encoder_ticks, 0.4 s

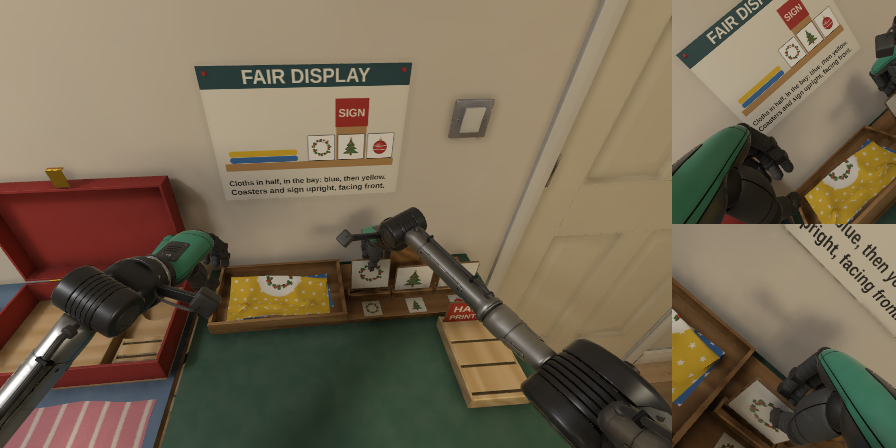R joints 44 16 -36 64 21 -56 20, 648 -147 121, 4 0 -100, 99 10 4, 0, tips 15 37 124, 21 54 125, 4 51 125, -12 52 121, -27 49 109. L joints 11 36 -19 123 18 -56 24, 512 154 258, 41 -11 -91, -87 24 -42, 22, tips 15 -29 124, 21 -66 126, 4 -65 126, -13 -66 122, -27 -68 109. Torso joints 366. Base. Head -6 35. Camera 99 -8 659, 80 -8 -60, -10 -100 0
2546,2228,1640,2771,2291,1405,2275,0,15,37,124,21,54,125,4,51,125,-12,52,121,-27,49,109,2176,2453,1827,3449,2251,1408,2318,22,15,-29,124,21,-66,126,4,-65,126,-13,-66,122,-27,-68,109,366,0,0,2048,1983,2452

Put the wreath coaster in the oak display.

2530,2240,1645,2780,2309,1432,2253,0,15,44,122,21,51,124,4,48,124,-12,51,122,-27,49,110,2176,2453,1827,3449,2251,1408,2318,22,15,-28,124,21,-66,125,4,-66,126,-12,-65,122,-27,-68,109,366,0,0,2048,1983,2451
